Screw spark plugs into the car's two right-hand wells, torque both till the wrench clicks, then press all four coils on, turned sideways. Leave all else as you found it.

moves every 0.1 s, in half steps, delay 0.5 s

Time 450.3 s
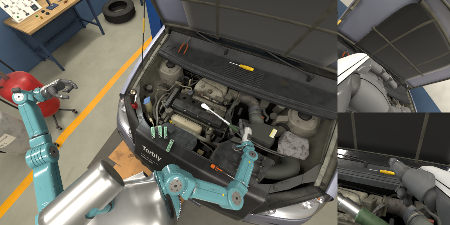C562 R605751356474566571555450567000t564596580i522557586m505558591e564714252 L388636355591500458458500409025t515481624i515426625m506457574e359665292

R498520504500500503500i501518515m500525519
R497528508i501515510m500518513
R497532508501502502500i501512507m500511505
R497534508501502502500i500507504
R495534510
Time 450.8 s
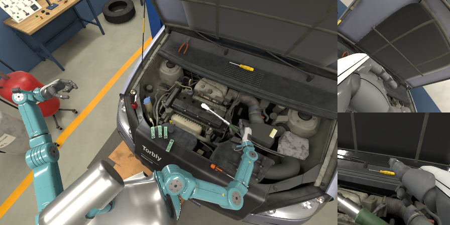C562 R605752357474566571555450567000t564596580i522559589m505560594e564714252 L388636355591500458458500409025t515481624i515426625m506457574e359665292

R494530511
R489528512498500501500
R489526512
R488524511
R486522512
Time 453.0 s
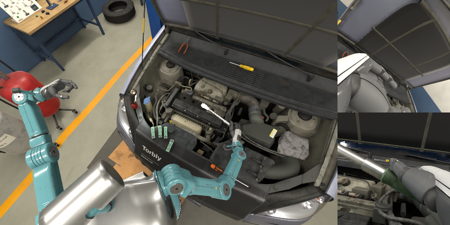C562 R598773363473565571557451566000t564596580i523580605m505584611e556727262 L388636355591500458458500409025t515481624i515426625m506457574e359665292

Rm500493489
Ri500497498m500495492
Ri500496497m500499498
Ri500495496m500498497
Ri500494495m500498496
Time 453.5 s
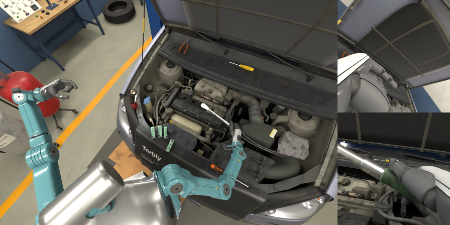C562 R598773363473565571557451566000t564596579i523570600m505562596e556727262 L388636355591500458458500409025t515481624i515426625m506457574e359665292

Ri500493494m500497494
Ri499493493m500497494
Ri499493493m500498494
Rm500498494
Ri500495495m500498494
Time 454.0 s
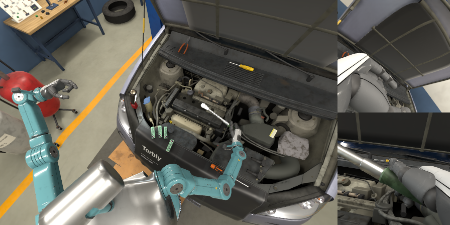C562 R598773363473565571557451566000t565596579i523568598m505555587e556727262 L388636355591500458458500409025t515481624i515426625m506457574e359665292

Ri501495495m500498494
Ri501495495m500499494
R503502500i500496494m500499494
R503502503i499496494m500499494
R504502507i498496494m500499494
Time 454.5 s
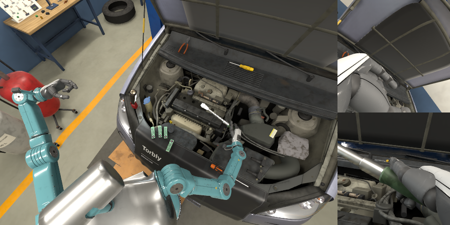C562 R597772363473565571557451566000t565596578i522560591m505551580e556727263 L388636355591500458458500409025t515481624i515426625m506457574e359665292

R505504509499502498500i499496494m500499494
R505504509i500496494m500499494
R502504509i500497494m500499494
R501502507i500497494m500499494
R502502506i500497494m500500493
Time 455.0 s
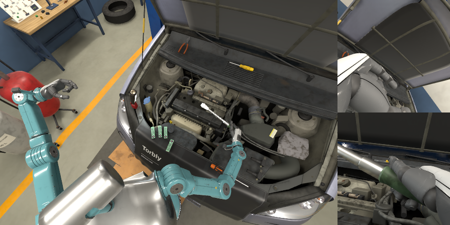C562 R598772363473564572557451566000t567596577i523555589m505547575e556728263 L388636355591500458458500409025t515481624i515426625m506457574e359665292

R501502504i500497494m500500493
Ri500497494
Ri500497494m500500493
Ri500498494
Ri500498494
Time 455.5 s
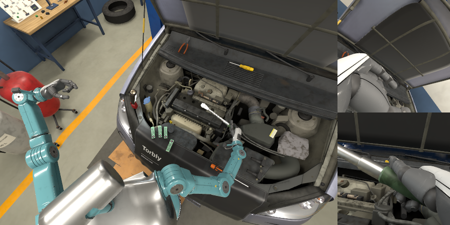C562 R598773365473564572558450565000t567596577i522549585m505544573e556728266 L388636355591500458458500409025t515481624i515426625m506457574e359665292

Ri500498494m500500493
Ri500498494
Ri500498493
Rm500501493
Ri500498493
R499500498m500501493
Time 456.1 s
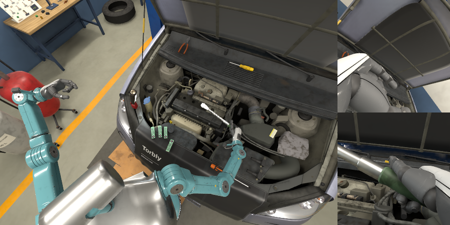C562 R599773366474564573558450565000t567596577i522545580m505542571e556728266 L388636355591500458458500409025t515481624i515426625m506457574e359665292

R495500497495502497500
R492498494495504497500i500498493m500501492
R491498492496504498500
R491498492497504497500
R491498492496504495500
R492498491495504497500
R492496491495504497500m501502492
R491498492495504497500
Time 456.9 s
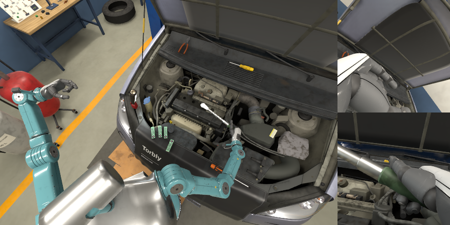C562 R598773365475564572559451564000t567596577i521543579m505541570e555728264 L388636355591500458458500409025t515481624i515426625m506457574e359665292

R491498492496504498500
R491498492496504498500m500502492
R491496492495504497500i500498493
R491496492495504497500
R491498492m500502492
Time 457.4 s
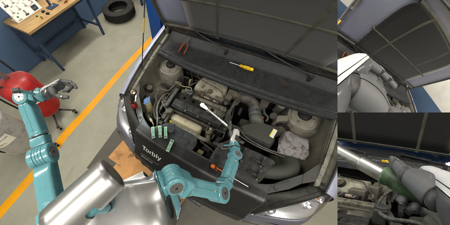C562 R596772363480565573561450562000t567596577i521542578m505540570e554729258 L388636355591500458458500409025t515481624i515426625m506457574e359665292

R489498494496502498500
R491496492495504497500m500502492
R491496492495504497500
R491496492495504497500
R489498494496504498500m500502492
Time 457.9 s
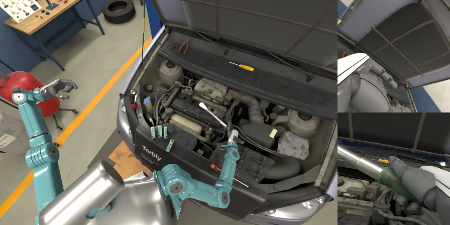C562 R593771361484566573564451559000t567596577i521542578m505539569e553729253 L388636355591500458458500409025t515481624i515426625m506457574e359665292

R489498494496504498500
R491498492
R491496492495502497500i501499493m500502492
R489496494495504497500
R489496494496504498500
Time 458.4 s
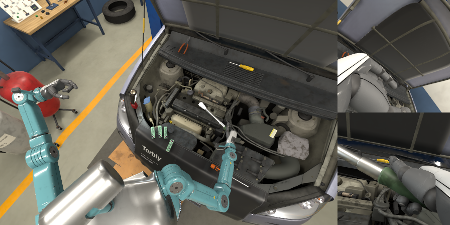C562 R591770359487568573565451557000t567596577i521541577m505539569e552729249 L388636355591500458458500409025t515481624i515426625m506457574e359665292

R489498494496504498500i500499493m500503492
R490496495495504497500
R491496492495504497500
R491496492496504498500i500499493
R489498494496504498500m500503492
